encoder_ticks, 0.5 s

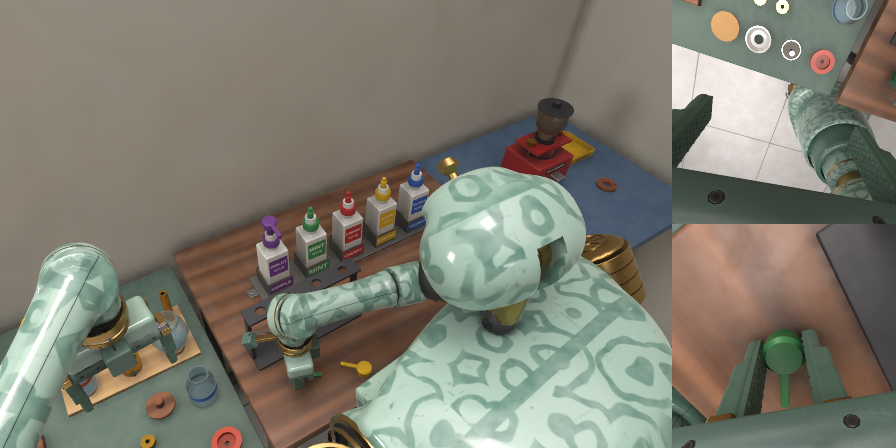R joints 56 0 -76 83 85 -117 49, 397 65 17, 0 1 -100, 92 -40 0, 30. L joints 116 73 -88 120 152 -130 96, 388 339 328, 0 0 -100, -1 -100 0, 110. Torso joints 305. Base. Camera -65 345 993, 55 -44 -71, -61 -79 2
2682,2044,1179,2996,3016,716,2602,30,3373,2880,1046,3419,3778,564,3142,110,305,0,0,2048

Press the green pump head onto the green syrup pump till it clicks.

2831,2067,1194,3099,3264,576,2960,22,3372,2879,1046,3419,3777,565,3142,110,305,0,0,2048
